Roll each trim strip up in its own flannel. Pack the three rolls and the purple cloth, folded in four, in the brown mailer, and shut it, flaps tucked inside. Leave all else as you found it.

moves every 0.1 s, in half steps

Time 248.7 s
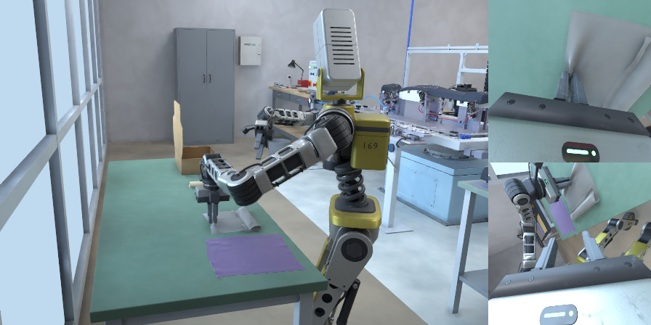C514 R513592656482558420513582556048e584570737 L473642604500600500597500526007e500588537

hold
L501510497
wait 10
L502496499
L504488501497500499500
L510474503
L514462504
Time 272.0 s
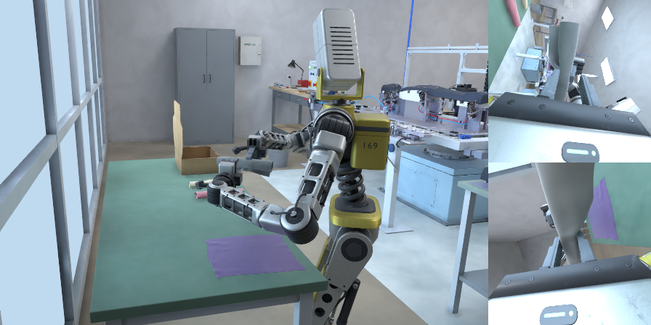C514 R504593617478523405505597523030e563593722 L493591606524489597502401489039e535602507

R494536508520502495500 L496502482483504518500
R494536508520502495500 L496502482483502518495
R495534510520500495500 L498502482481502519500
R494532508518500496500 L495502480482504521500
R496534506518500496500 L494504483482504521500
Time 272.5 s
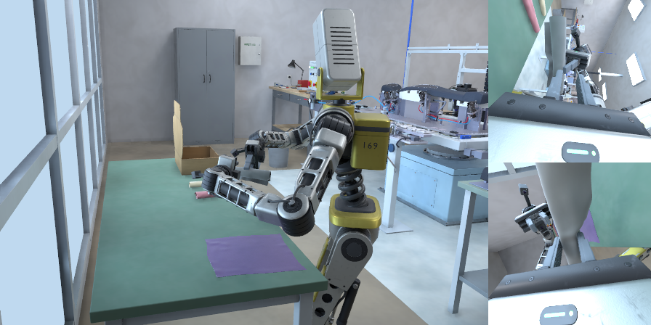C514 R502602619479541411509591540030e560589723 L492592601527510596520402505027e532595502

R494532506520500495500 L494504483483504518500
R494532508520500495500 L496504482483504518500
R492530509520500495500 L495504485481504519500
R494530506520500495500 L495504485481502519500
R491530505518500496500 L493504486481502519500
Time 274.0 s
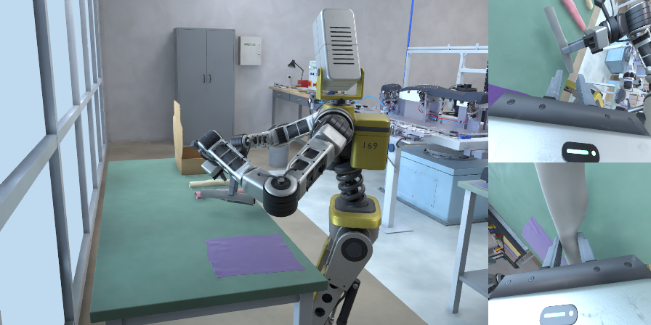C514 R489625621488583445519556580030e538585710 L487595592520565573569438537027e521582501

R475524502518502496500 L494506494486518513500
R482526504520500495500 L494506496486518515500
R490524508518500496500 L492508494486516515500
R496524512514500497500 L492508494484516514500
R500526517512500498500 L494508496484516514500
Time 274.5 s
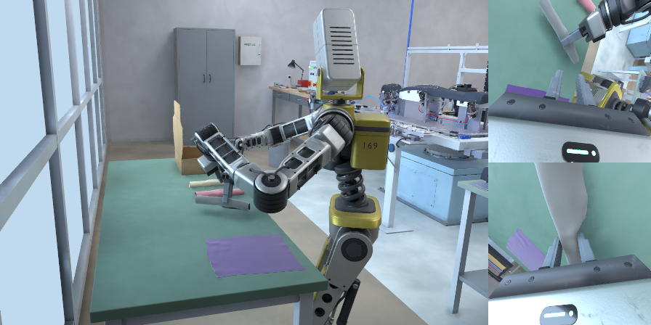C514 R484632623491591459521542588030e533583704 L484597591521577560582453532027e516581506

R503526520510500499500 L494508496486516515500
R506524519512500498500 L494510494486516515500
R506518519516500497500 L494510494486516515500
R503512516518500496500 L492510494484516514500
R503508514518500496500 L492510494484518514500
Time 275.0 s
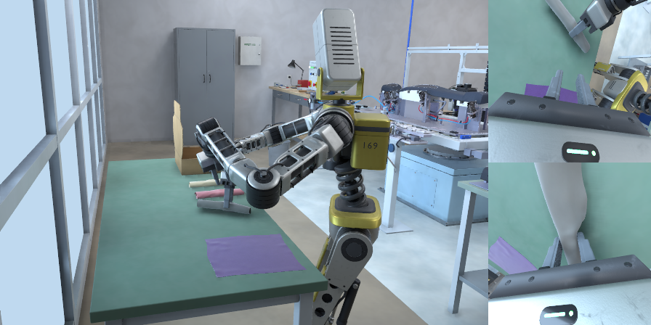C514 R485638628493595471522530593030e531582703 L483600589518587545592469525027e511580510

R503508514518500496500 L492510494486518515500
R503508514520500495500 L494512494486516515500
R504508511520500495500 L494512494486516515500
R504508511520500495500 L492512494486516513500
R502508512518500496500 L492510494484516514500
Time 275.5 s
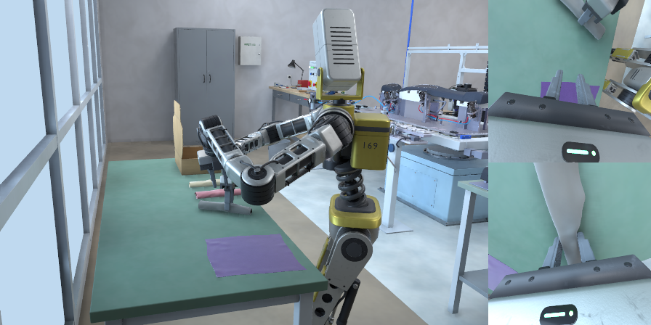C514 R486640632497599488523512597030e528580698 L481603588511594531598484512027e508579513

R501506510518500496500 L492510496486516513500
R503506508516500497500 L495508498489514512500
R502504506512500498500 L497508497492510509500
R501502504 L497504497496504506500
hold
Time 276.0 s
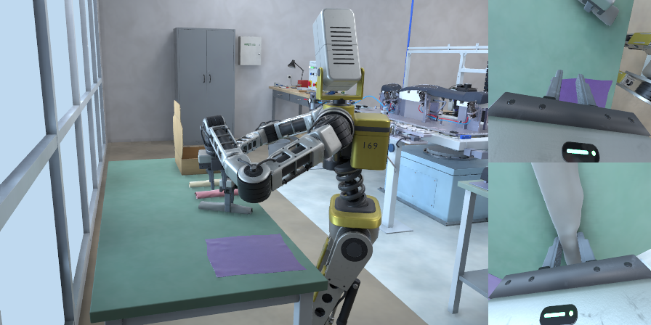C514 R487641633499600500523500597030e525579694 L479605587505598521600495503027e506578515

L500500500
hold
R500502500500500500518
hold
hold
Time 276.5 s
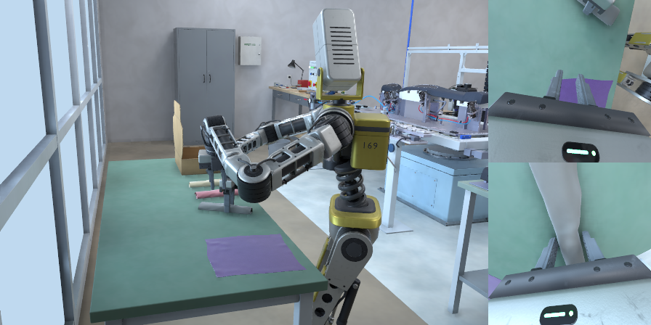C514 R487641634500600500523500597048e525579694 L479605587504598521600495503027e506578515

hold
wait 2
R500486500
R500472500
R500458500
R500450500499500498500
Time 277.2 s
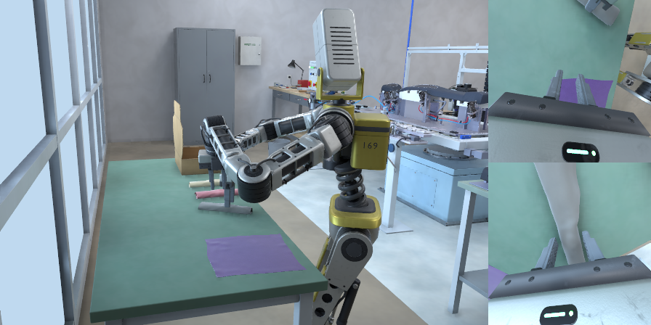C514 R487635634499600500523500597048e525576695 L479605587504598521600495503027e506578515

R499450498499504498500
R500456500500510500500
R503460501500518500500
R503462503500526500500
R503464503500530500500
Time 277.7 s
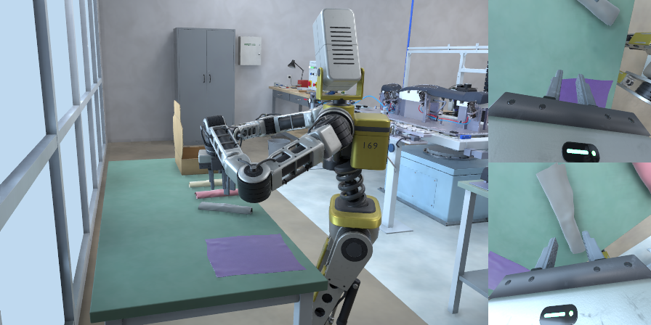C514 R487623634500600500538500593048e523571696 L479605587504598521600495503027e506578515

R506466504500532500500
R507470508499530498500
R510474509499530498500
R510476509500530500500
R511480509500530500500
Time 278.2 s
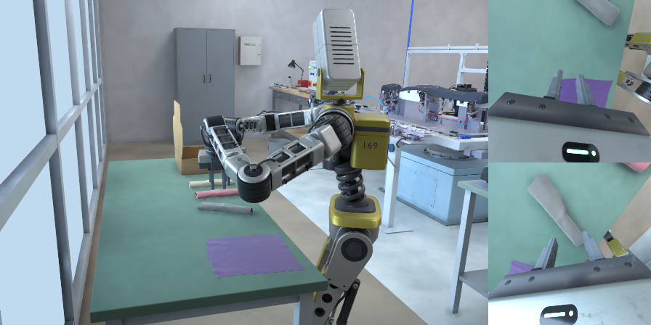C514 R489615636500600499563501578048e524568699 L479605587504598521600495503027e506578515

R510486509500524500500
R507492508502516499500
R505496502500508500500
hold
hold
hold
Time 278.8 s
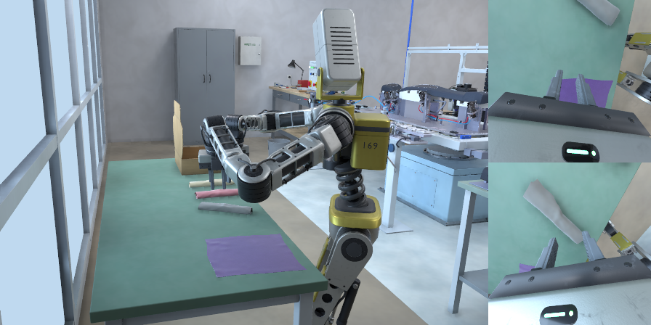C514 R491614637500600499571501571048e525568701 L479605587504598521600495503027e506578515

B500500503
B500500511
B500500523
B500500536
R499500498 L499500498 B500500547
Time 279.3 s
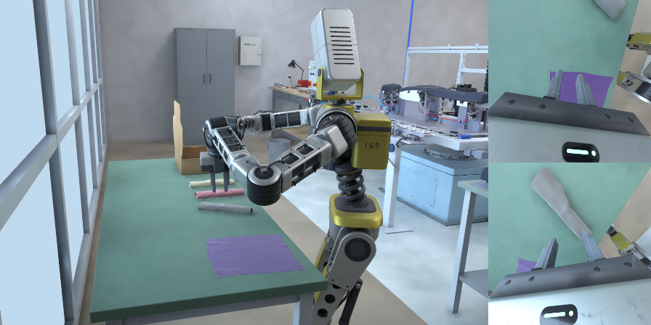C514 R489614629500600499565501576048e519568696 L481605578503598521599495511027e512578510

B500500557
R499500498 L501500497 B500500565
B500500571
B500500575
B500500577
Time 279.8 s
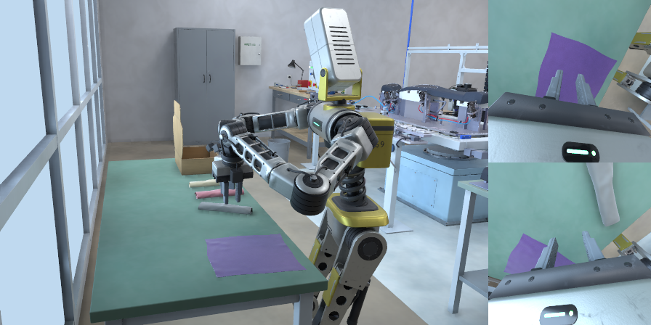C514 R486614602500600499543501590048e499568676 L493605551497598521593495536027e539578494

B500500576
B500500574
B500500570
B500500564
B500500555
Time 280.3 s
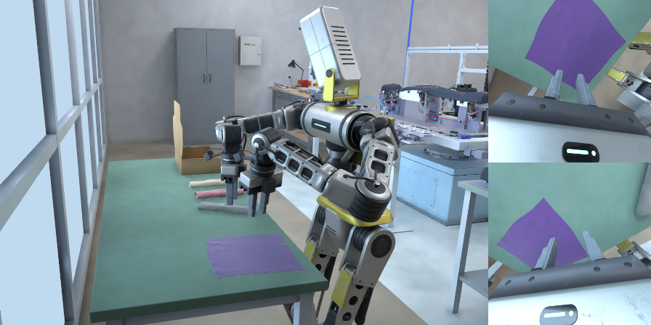C514 R491614576500600500518500598048e484568650 L511605528492598520580495559027e571578485

B500500546
B500500535
L498500501 B500500523
B500500510
R499500503 L499500503
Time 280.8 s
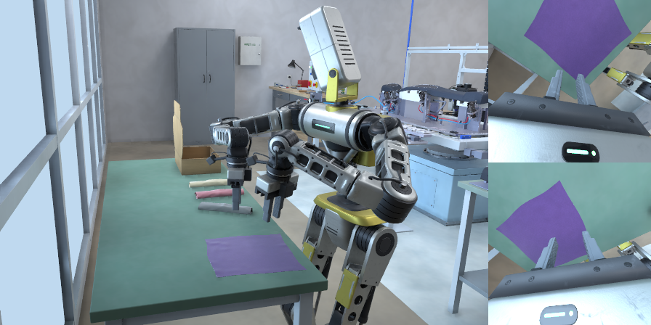C514 R494614567500600500508500600048e480568637 L518605521490598519574495567027e585578484

L499500503
hold
hold
R501500502500506500493 L499500498498504501500
R503500503500514500500 L497502499497508499500
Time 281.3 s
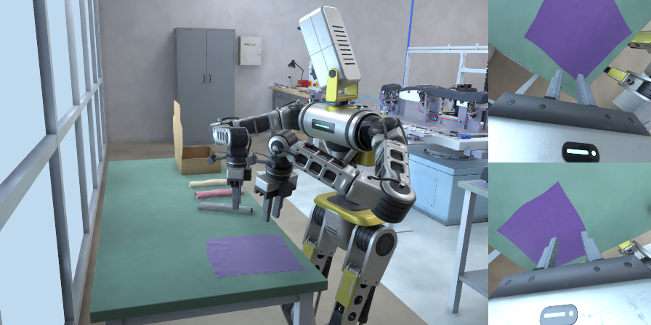C514 R494614568500600499512501599041e480568638 L518605521490598518576495565027e585578484

R504502505500522500493 L496504499495512498500e489490499
R504504505500528500493 L495506498493516498500e492478494
R506506506500530500493 L496508495494516500500
R506508506500530500493 L496510495493516498500
R506508504500532500500 L496514495493518498500
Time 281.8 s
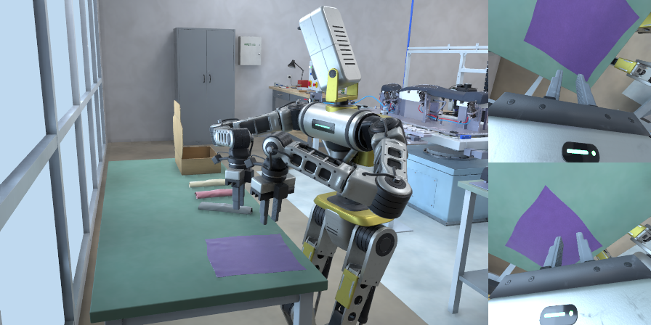C514 R496615569500600499537501593027e480569639 L517607520494599513584497554027e582575484

R504510505500532500500 L495516498493518498500
R504512507500530500500 L495520498493518498500
R506514506502530499500 L495520498493518498500
R506514504502530499500 L497522497493516498500
R506516504500530500500 L496524495493516498500
